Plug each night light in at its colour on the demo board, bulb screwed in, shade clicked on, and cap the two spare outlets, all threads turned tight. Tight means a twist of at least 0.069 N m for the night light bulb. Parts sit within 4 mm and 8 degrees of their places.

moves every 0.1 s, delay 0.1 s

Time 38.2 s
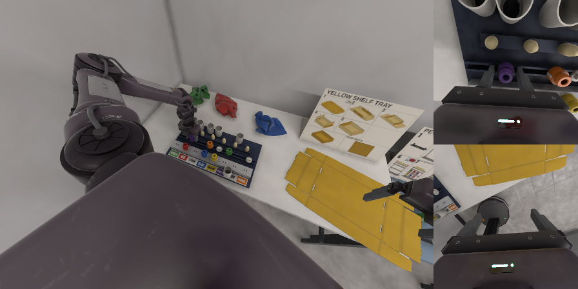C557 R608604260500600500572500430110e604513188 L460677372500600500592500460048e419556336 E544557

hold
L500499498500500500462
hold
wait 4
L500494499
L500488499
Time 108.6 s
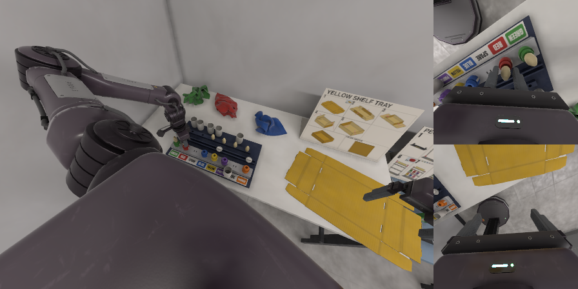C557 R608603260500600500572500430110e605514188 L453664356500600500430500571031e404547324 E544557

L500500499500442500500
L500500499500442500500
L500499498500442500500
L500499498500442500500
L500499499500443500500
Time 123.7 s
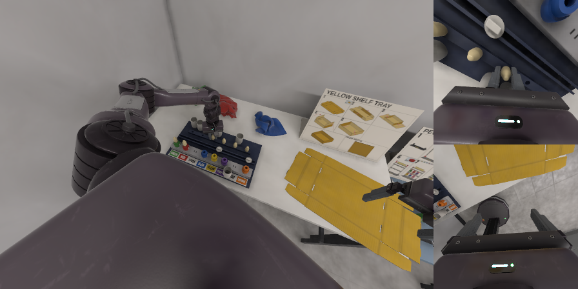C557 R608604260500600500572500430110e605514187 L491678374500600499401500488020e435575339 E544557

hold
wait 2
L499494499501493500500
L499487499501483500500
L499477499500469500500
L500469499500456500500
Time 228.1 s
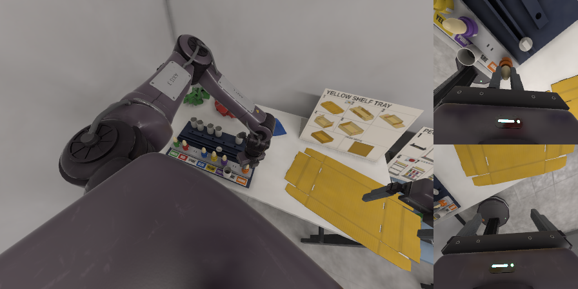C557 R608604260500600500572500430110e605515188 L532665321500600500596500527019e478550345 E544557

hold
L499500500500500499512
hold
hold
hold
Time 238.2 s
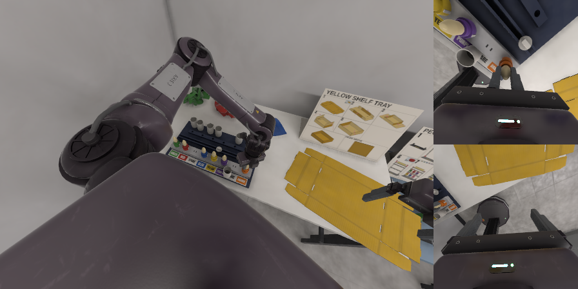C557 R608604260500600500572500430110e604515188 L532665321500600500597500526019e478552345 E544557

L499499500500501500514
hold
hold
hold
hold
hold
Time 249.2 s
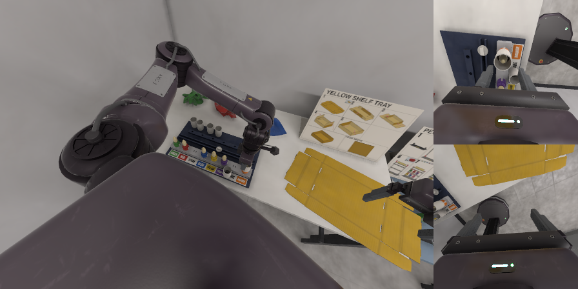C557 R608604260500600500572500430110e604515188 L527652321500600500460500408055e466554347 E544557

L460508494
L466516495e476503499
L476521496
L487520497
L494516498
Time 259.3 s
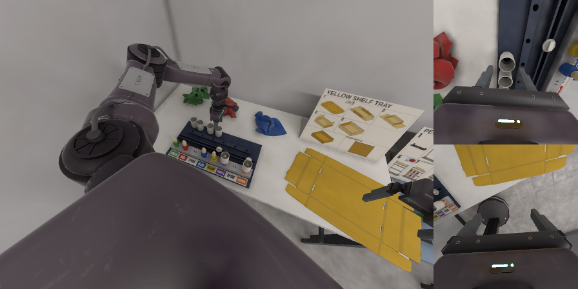C557 R608604259500600500572500430110e605515187 L499663385500600499460499408056e448556346 E544557

hold
hold
hold
hold
L500503497e507498501
L501509495e509501501
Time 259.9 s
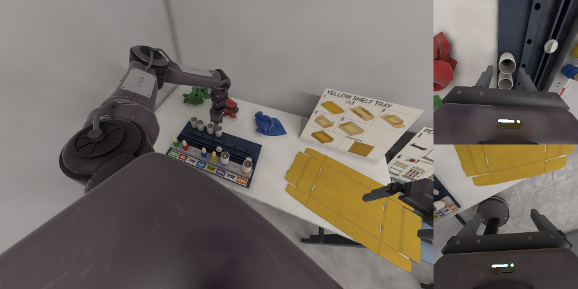C557 R608604259500600500572500430110e605515187 L499664386500600500460500408056e448556346 E544557

L501515496e509510500
L500520498e511514500
L500517498e511510500
L500510498
hold
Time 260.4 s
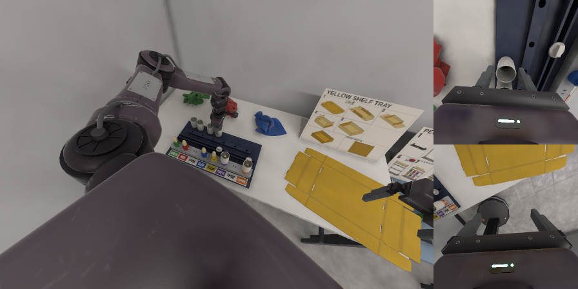C557 R608604259500600500572500430110e605515187 L499673385500600500460500408056e452560346 E544557

L499500499
L499499499500500500460
L500499499500500500460
L500499499500500500460
hold
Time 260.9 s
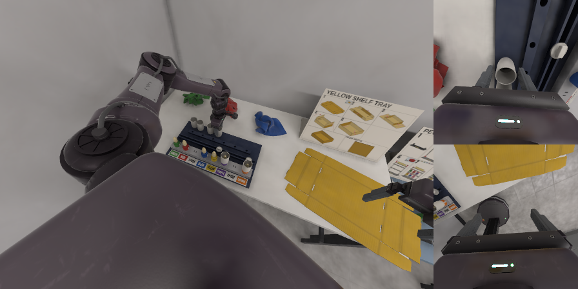C557 R608604259500600500572500430110e605515187 L499674385500600500460500408056e452560346 E544557

L499499498500500500460
L500499498500500500460
hold
L500499499
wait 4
L499494499
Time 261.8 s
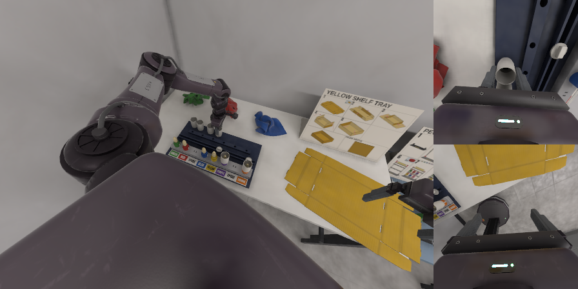C557 R608604260500600500572500430110e605515187 L499674385500600499460499408041e452561346 E544557

L499487499
L500477497
L499469495
L498460491
L498455484
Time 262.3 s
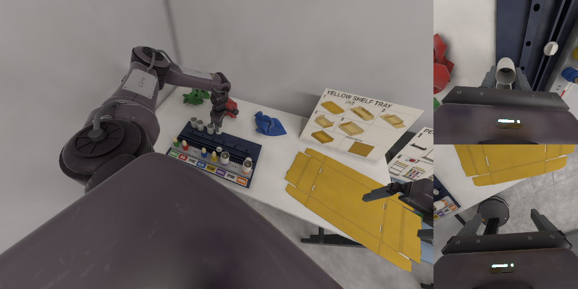C557 R608604259500600500572500430110e605515187 L499663383500600500460500408040e445554346 E544557

L496458475
L495466467e478487494
L494477458e478491494
L493486452e479496493
L493494449
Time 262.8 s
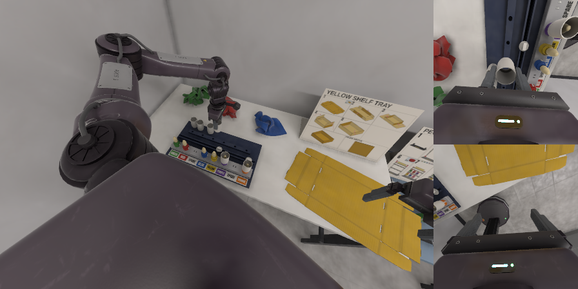C557 R608604260500600500572500430110e605515187 L497645367500600500460500408040e431549342 E544557

L493499449
L494500454
L495501461
L496503471
L497504480
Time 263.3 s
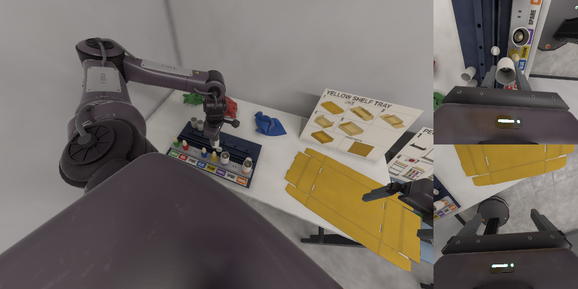C557 R608604260500600500572500430110e605515188 L494645343500600500460500408040e425550340 E544557

L498504488
L499504494
L499502497
hold
hold
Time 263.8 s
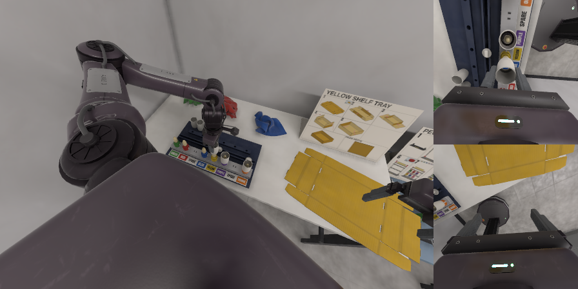C557 R608604260500600500572500430110e605515188 L493647338500600499460499408040e425551340 E544557

hold
L500503499
L500509499
L500515499
L499520499
L500521499
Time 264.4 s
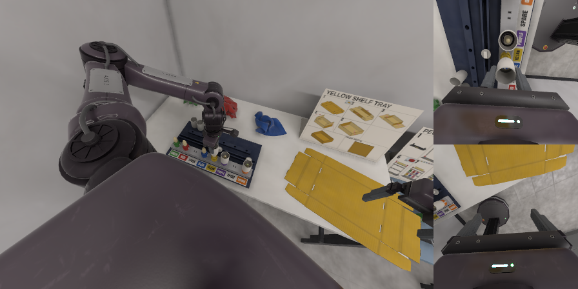C557 R608604260500600500572500430110e605515188 L493652338500600499460499408040e426552341 E544557

L500520499e510504504
L499517499e510501504
L499513499e507501503
L500509499e504504502
L500507498e505504502
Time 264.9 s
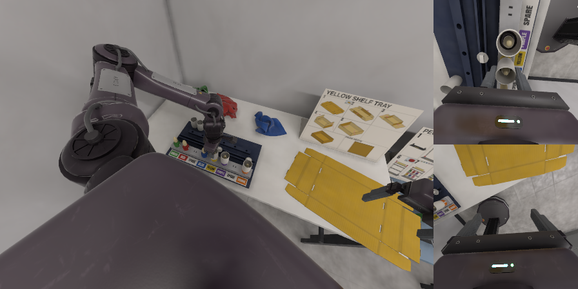C557 R608604260500600500572500430110e605515188 L493662339500600499460499408040e429554342 E544557

L500508498
L500509499
hold
hold
L499506499
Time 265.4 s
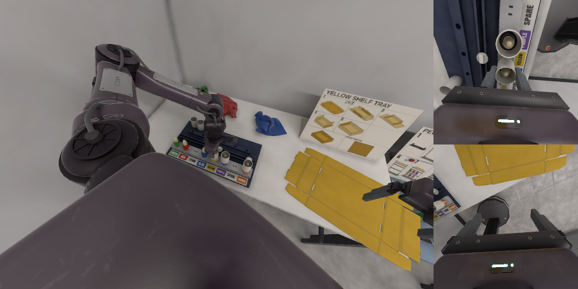C557 R608604260500600500572500430110e605515189 L493662339499600500460500408040e431554343 E544557

L499503499500500499500
L499501499
L500499499
L500498499
hold
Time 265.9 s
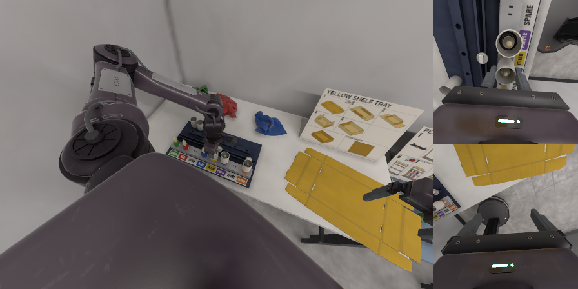C557 R608604260500600500572500430110e605515188 L493661338500600500460500408040e429554342 E544557

hold
L500498499500500500516
hold
hold
hold
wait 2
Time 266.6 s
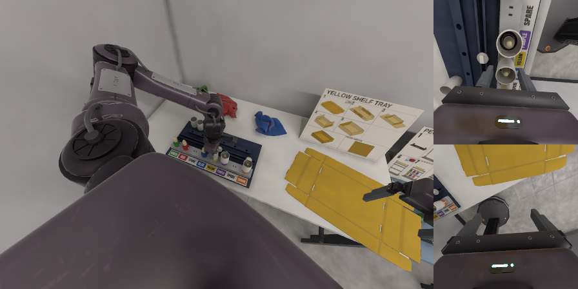C557 R608604260500600500572500430110e605515188 L493661339500600500460500408056e429553342 E544557

L499497499
L499492499
L499483501
L499474504
L498472514
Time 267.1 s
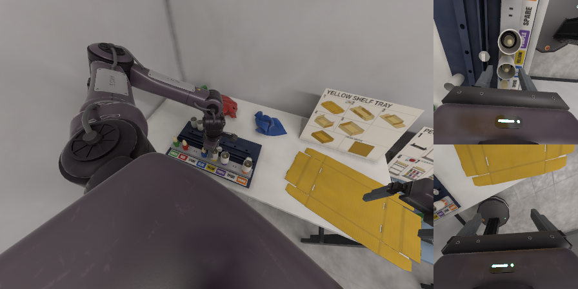C557 R608604260500600500572500430110e605515188 L493656339500600500460500408056e428552341 E544557

L496476528
L494482541
L493490549
L493496553
L493500554e515495507
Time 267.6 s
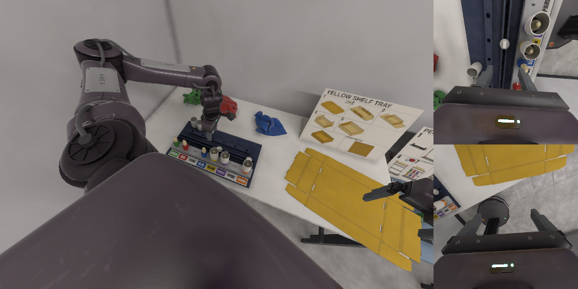C557 R608604260500600500572500430110e605515188 L490646363500600499460499408056e425550340 E544557

L493505552
L493511550
L494520541
L496528529
L497529517
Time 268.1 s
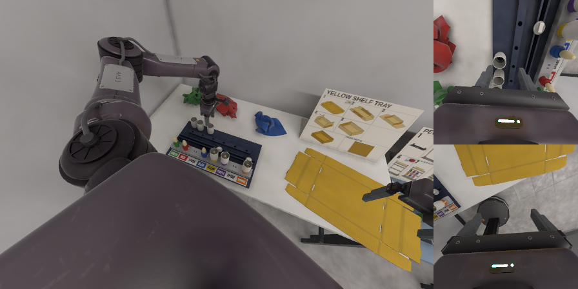C557 R608604260500600500572500430110e605515187 L487653386500600499460499408056e435550344 E544557

L498525508
L499518501
L500510499
L500504499
L500501498
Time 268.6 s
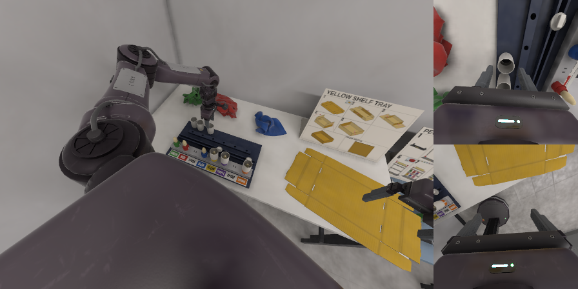C557 R608604259500600500572500430110e605515187 L487664390500600499460499408056e441556345 E544557

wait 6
L500499498
hold
hold
L501503498
L501509497
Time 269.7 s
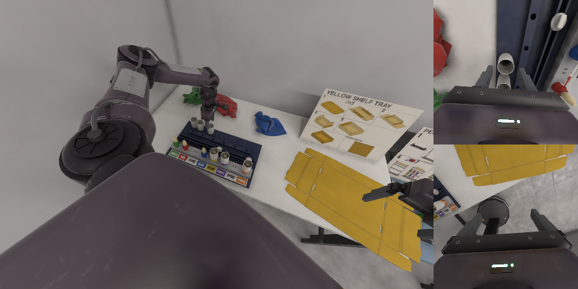C557 R608604260500600500572500430110e605515187 L487665390500600500460500408056e442556345 E544557

L501516497
L501519499
L500516499
L500510499
L500504498
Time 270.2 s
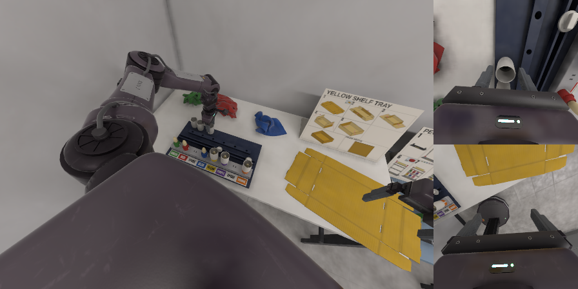C557 R608604260500600500572500430110e605515187 L487673390500600499460499408056e445560345 E544557

hold
hold
L500498499500500500460
L500498499500500500460
L500499499501500500460
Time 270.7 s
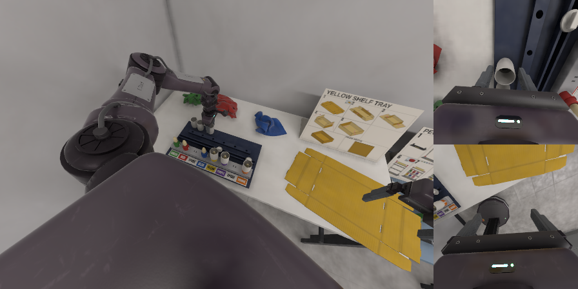C557 R608604260500600500572500430110e605515187 L487674390500600499460499408056e445560346 E544557

hold
L499499498500500500460
L499499498500500500490
L500499499500500500490
L500499499500500500490
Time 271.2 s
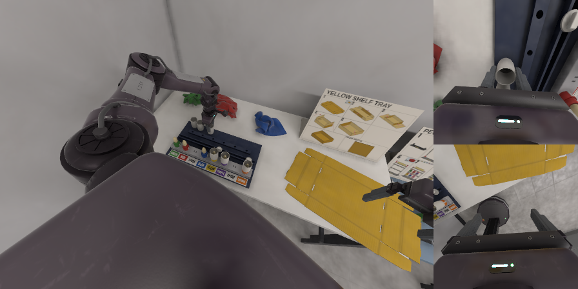C557 R608604260500600500572500430110e605515187 L487674390500600500460500408041e445560345 E544557

hold
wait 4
L500494498
L500488498e501492501
L499478498
L499468496
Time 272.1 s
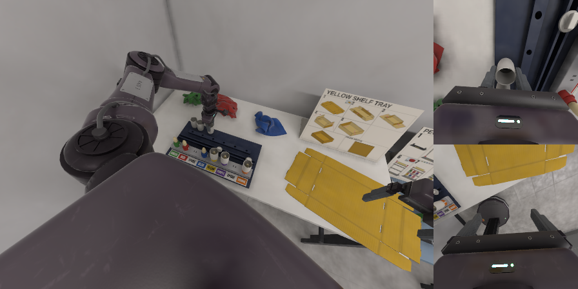C557 R608604259500600500572500430110e605515187 L487672389500600500460500408041e444559345 E544557

L498459490
L498454484
L496458476
L495466467
L494477458
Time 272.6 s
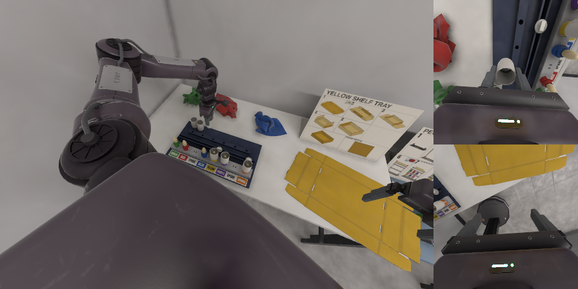C557 R608604259500600500572500430110e605515187 L486649381500600501460501408041e428550341 E544557

L493486452
L492493449
L493497449
L494500455
L494502462
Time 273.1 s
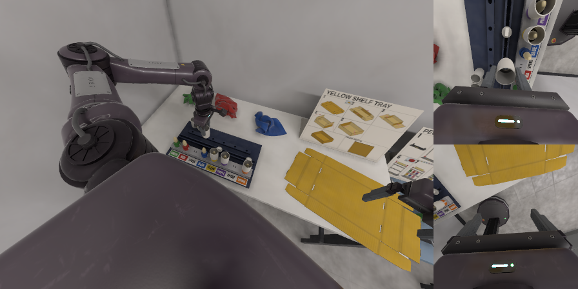C557 R608604260500600500572500430110e605515188 L482644356500600501460501408041e415551334 E544557

L496503471
L497504479
L498504488
L499504494
hold
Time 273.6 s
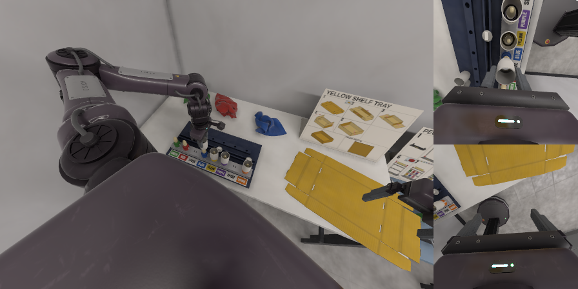C557 R608604260500600500572500430110e605515188 L480646344500600500460500408041e412551332 E544557

hold
hold
L499503499
L499509499
L500515499
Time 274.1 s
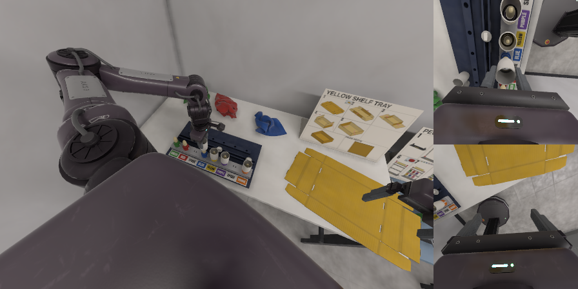C557 R608604260500600500572500430110e605515188 L480648344500600500460500408041e413552332 E544557

L501519499
L500521499
L499520498
L500516498e508500507
L500513499
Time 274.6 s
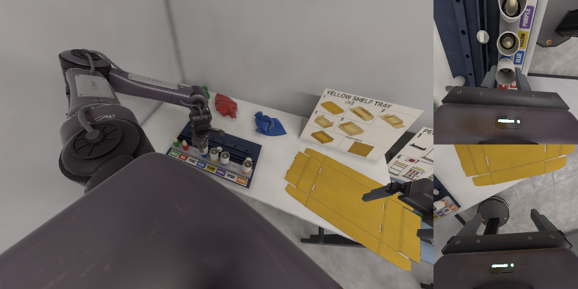C557 R608604260500600500572500430110e605515188 L480658344500600500460500408041e416553334 E544557

L500510499
L500508498
L500507498
L500508498
hold
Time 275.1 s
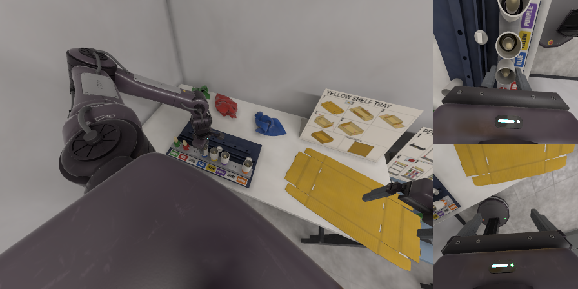C557 R608604260500600500572500430110e605515189 L481662345500600501461501408041e418553337 E544557

hold
L499505499
L499503499
L499500498
L499498498
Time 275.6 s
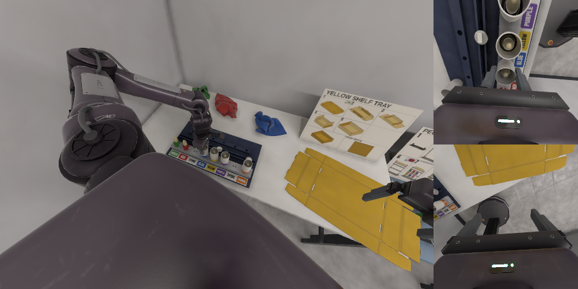C557 R608604260500600500572500430110e605515188 L480662344500600500461500408041e418553336 E544557

hold
hold
hold
hold
L500498498500500500515
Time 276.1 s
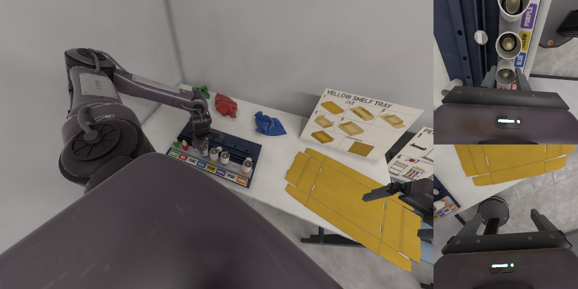C557 R608604260500600500572500430110e605515187 L480662344500600500461500408041e417553335 E544557

hold
hold
hold
L500498499
hold
L500499500
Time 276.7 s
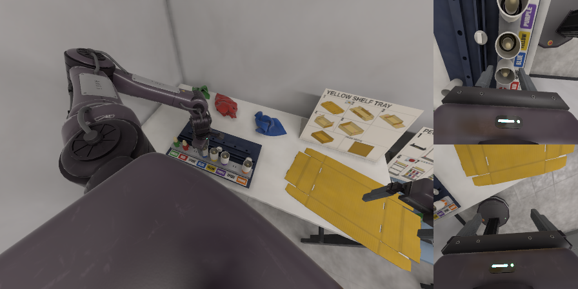C557 R608604260500600500572500430110e605515188 L480661344500600500461500408056e417553335 E544557

L500495499
L499489499
L499482499
L499477501
L498480508
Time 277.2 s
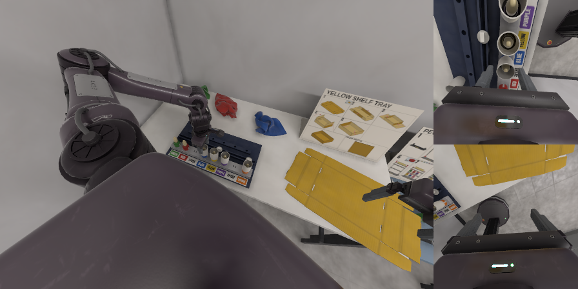C557 R608604260500600500572500430110e605515188 L480655344500600500460500408056e415552334 E544557

L497485518
L495491531
L493495542
L491498547
L491499549
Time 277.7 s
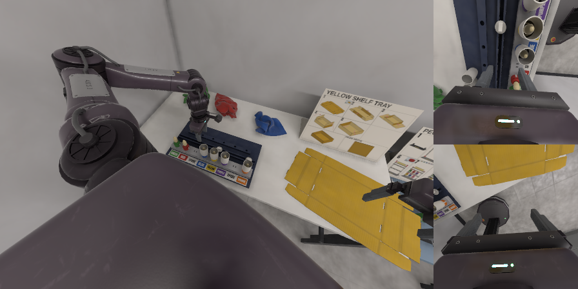C557 R608604260500600500572500430110e605515188 L477650363500600500461500408056e415551334 E544557

L492500549e519497513
L491501549e523496515
Re501503502 L491506548e528498515
L492512545
L494517536
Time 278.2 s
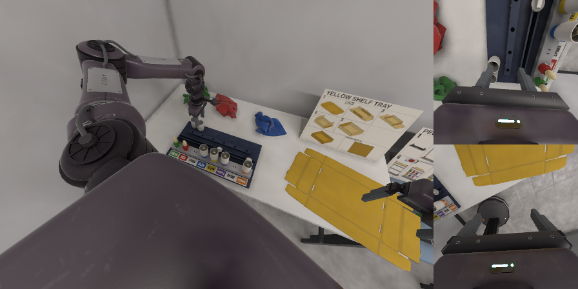C557 R608604259500600500572500430110e605515187 L473653391500600499460500408056e428550341 E544557

L495522524
L497521512
L499517504
L499511500
L500506499
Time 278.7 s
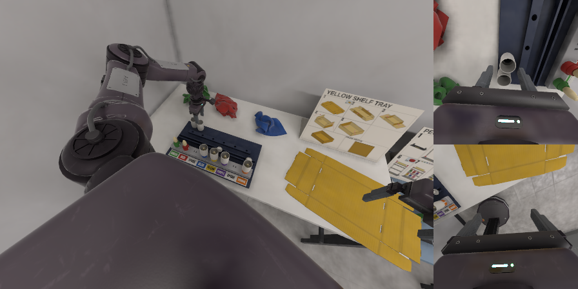C557 R608604259500600500572500430110e605515187 L471663398500600500460500408056e436554344 E544557

L500502499
hold
L500499498
hold
L500499498
L499503496
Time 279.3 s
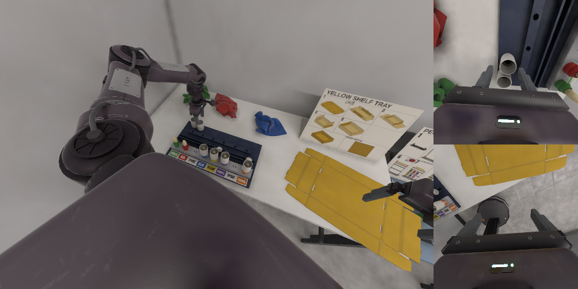C557 R608604260500600500572500430110e605515187 L471664398500600500460500408056e437555344 E544557

L499508494
L499515495
L500520497
L500516498
L500510498
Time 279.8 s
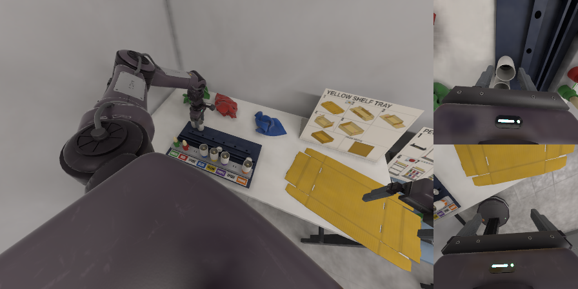C557 R608604260500600500572500430110e605515187 L471672397500600500460500408056e438558344 E544557

hold
hold
L500499499500500500460
L500499499500500500460
L500499498500501500460
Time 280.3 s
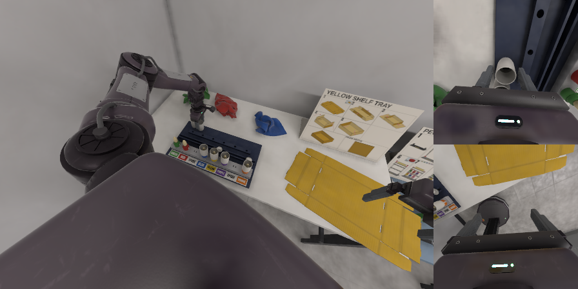C557 R608604260500600500572500430110e605515187 L471674397500600500461500408056e440560344 E544557

hold
hold
L500498499500500500460
L500498499500499500490
L500499498500500500490
